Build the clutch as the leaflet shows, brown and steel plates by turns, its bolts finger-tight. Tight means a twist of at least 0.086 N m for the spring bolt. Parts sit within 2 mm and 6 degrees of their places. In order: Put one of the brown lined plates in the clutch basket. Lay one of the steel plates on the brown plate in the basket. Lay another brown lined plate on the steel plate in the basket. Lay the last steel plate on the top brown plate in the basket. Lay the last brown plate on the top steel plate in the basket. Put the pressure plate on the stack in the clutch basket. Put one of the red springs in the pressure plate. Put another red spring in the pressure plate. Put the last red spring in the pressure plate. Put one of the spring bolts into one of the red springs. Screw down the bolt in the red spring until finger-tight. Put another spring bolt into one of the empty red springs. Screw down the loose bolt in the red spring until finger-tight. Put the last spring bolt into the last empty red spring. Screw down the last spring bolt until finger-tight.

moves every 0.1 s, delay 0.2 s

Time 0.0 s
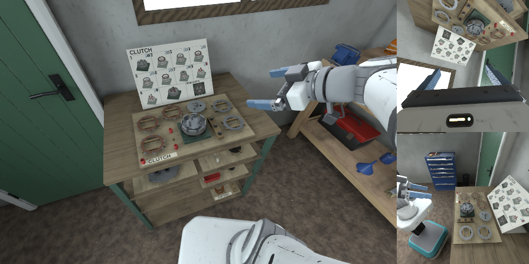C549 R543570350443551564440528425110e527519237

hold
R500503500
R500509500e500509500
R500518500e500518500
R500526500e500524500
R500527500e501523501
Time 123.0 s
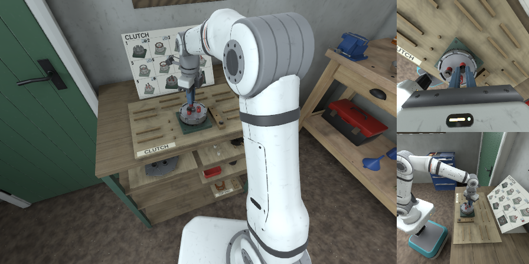C549 R493616392500600500550500587012e525529310

R500500500500564500500
R500500500500564500500
R500500500500563500500
R500500500500563500500
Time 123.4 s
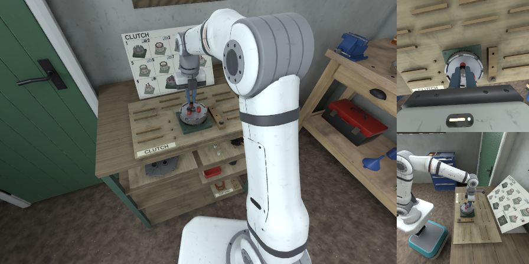C549 R493616392500600500599500517012e525529310

R500500500500564500500
R500500500500564500500
R500500500500564500500
R500500500500563500500
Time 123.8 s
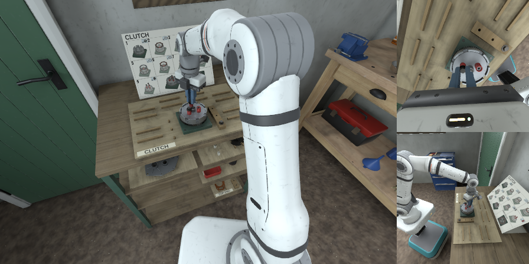C549 R493616392500600500583500444012e525529310

R500500500500563500500
R500500500499563500500
R500500500499562500500
R500500500500552499500
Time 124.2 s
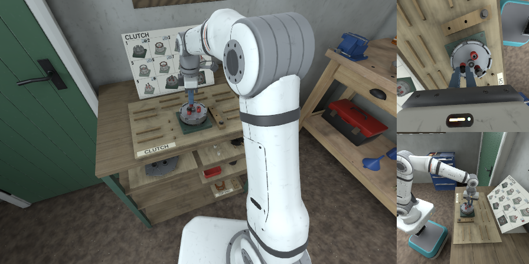C549 R493616392500600501500501400012e525529310

R500500500500538499510
R500500500500521500508
hold
hold
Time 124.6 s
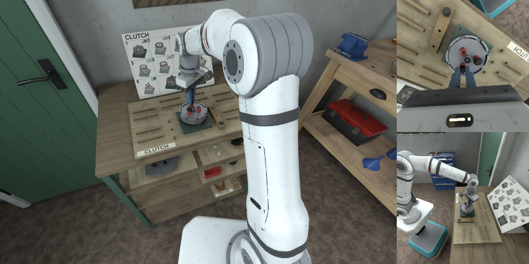C549 R493616392500600500440500420016e525529310

R500500500500497500500
R500499500500481500500
R500498500500463500500
R500498500500448500500
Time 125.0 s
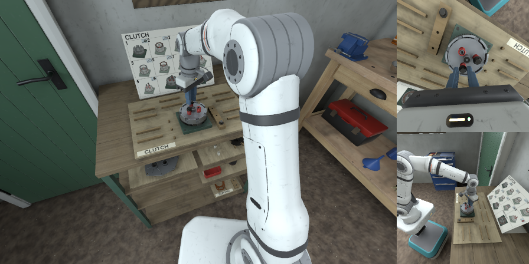C549 R493616392500600500439500420020e525529310

R500499500500441500500
R500499500500437500500
R500499500500436500500
R500500500500436501500
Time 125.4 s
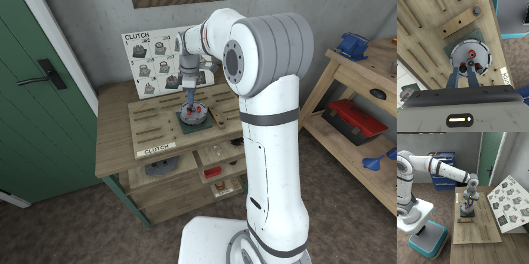C549 R493616392500600500507500400020e525529310

R500500500500436501500
R500500500500436500500
R500500499500436500500
R500500499500436500500
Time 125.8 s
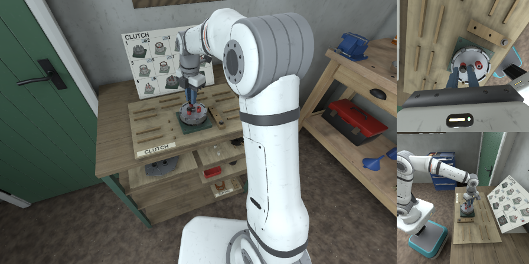C549 R493616392500600500581500442020e525529310

R500500500500436501500
R500499500500436500500
R500500500500436500500
R500500500500435500500
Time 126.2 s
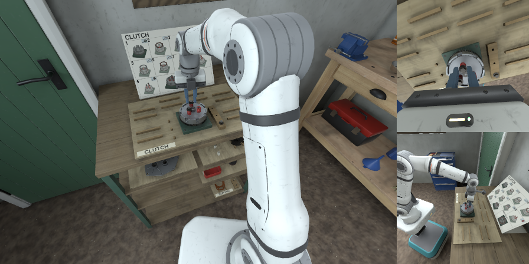C549 R493616392500600500597500525020e525529310

R500500500500436501500
R500500500500436500500
R500501500500437500500
R500501500500441500500
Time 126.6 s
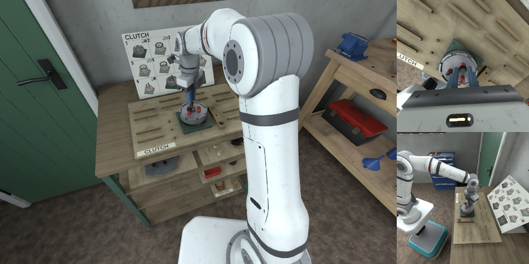C549 R493616392500600500542500591020e525529310

R500501500500450501480
R500500500500469501500
hold
hold
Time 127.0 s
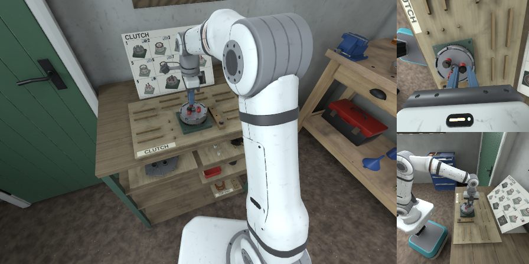C549 R493616392500600500468500595014e525529310

hold
hold
R500500500501512500500
R500500500501526499500
R500500500500542499500
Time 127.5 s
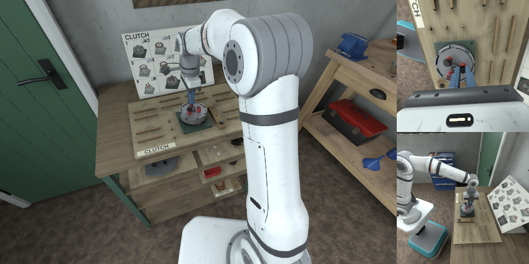C549 R493616392500600500464500593012e525529310

R500500500500553500500
R500500500500560500500
R500500500500562500500
R500500500500562500500
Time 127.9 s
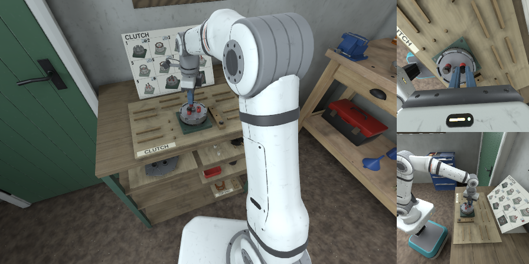C549 R493616392500600500524500597012e525529310

R500500500500561500500
R500500500500561500500
R500500500500561500500
R500500500499562500500
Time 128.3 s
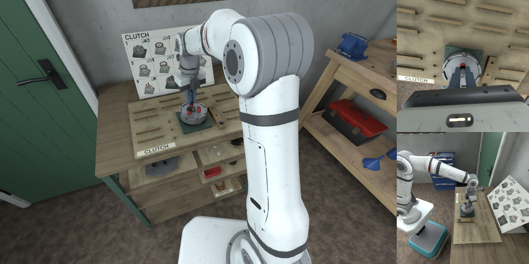C549 R493616392500600501589500546012e525529310

R500500500499562500500
R500500500500562500500
R500500500500561500500
R500500500500561500500
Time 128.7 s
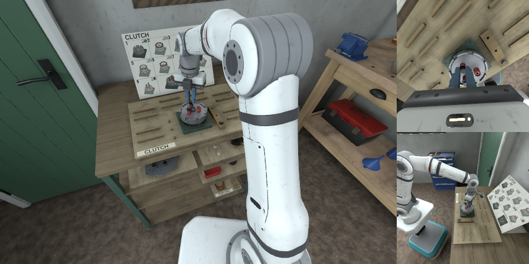C549 R493616392500600500597500474012e525529310

R499500500500562499500
R499500500500562499500
R499500500500560500500
R499500500500550500500
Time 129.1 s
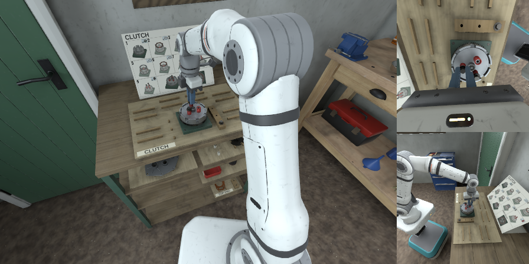C549 R493616392500600500535500406012e525529310

R499500500500538500500
R500500500500521500500
R501500500500509500500
hold
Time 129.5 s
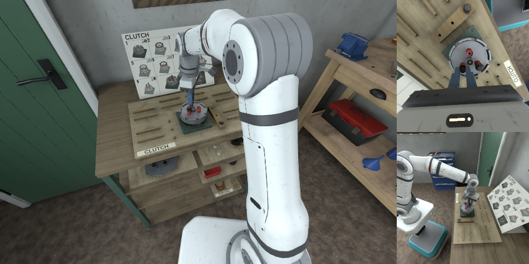C549 R493616392500600500474500403013e525529310

hold
R501500500500500500510
R501500500500500500508
hold
hold
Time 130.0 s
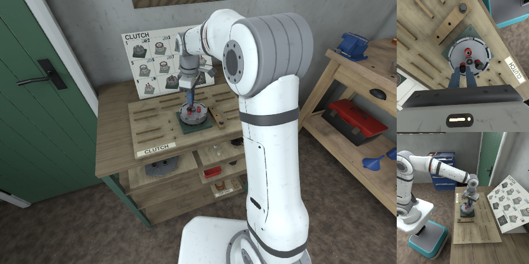C549 R493616392500600500471500404013e525529310

hold
hold
R500491500
R501483499500497500500
R505481497500487500500
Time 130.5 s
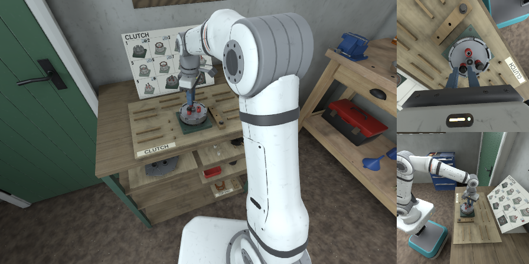C549 R493616392500600500471500404021e525529310

R510488495500475500500
R515494494500463500500
R519498492500454500500
R521500491500449500500
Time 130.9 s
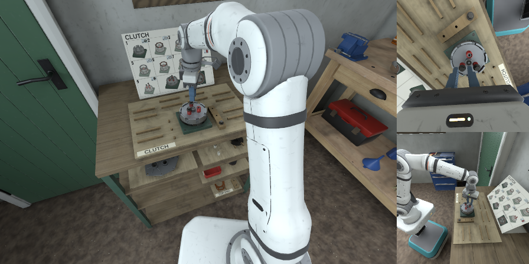C549 R496610391500600500493500400021e527528308

R522503491500448500500
R521506491500447500500
R522508491500447501500
R522510490500447500500
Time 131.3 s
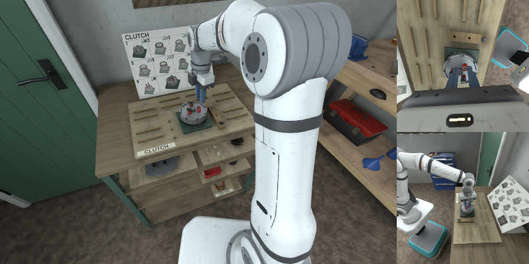C549 R503611388500600500551500414021e530525304

R522511491500447500500
R521513490500447500500
R521513491500447500500
R522513491500447500500
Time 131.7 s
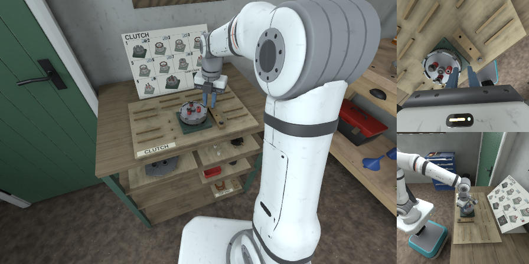C549 R512614385500600500595500470021e534523301

R521512491500447500500
R520513491500451500500
R517513492500457500500
R512517495500471500500
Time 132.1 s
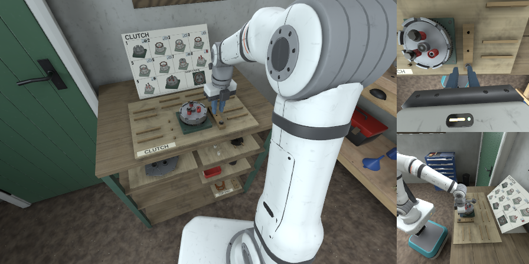C549 R521620381500600500587500549021e537522299

R506520497500484500500
R502516499
R501508500
R500501500
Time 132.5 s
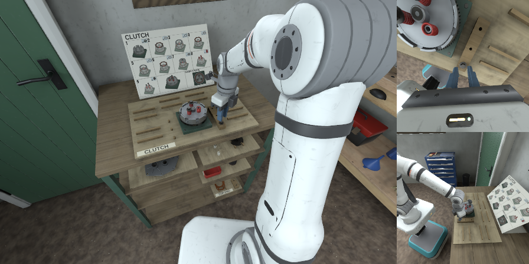C549 R525627379500600500565500576021e538522299

hold
hold
hold
hold
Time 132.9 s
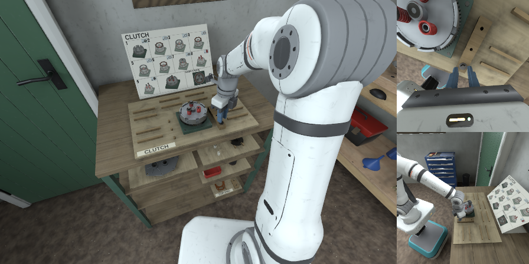C549 R526628379500600500565500576021e538523300

R500504500
R500507500
R500510500
R500509501
R500507500
R500504500
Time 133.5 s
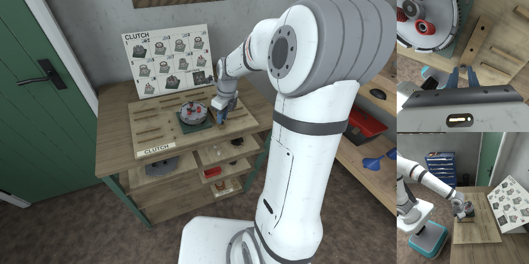C549 R526631379500600500565500576021e538523301

hold
hold
R500500500500500500479
hold
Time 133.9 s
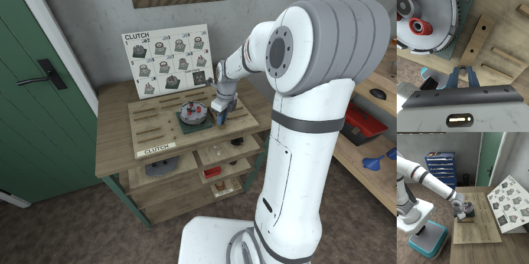C549 R525633379500600500565500576021e538524303

hold
hold
hold
hold
hold
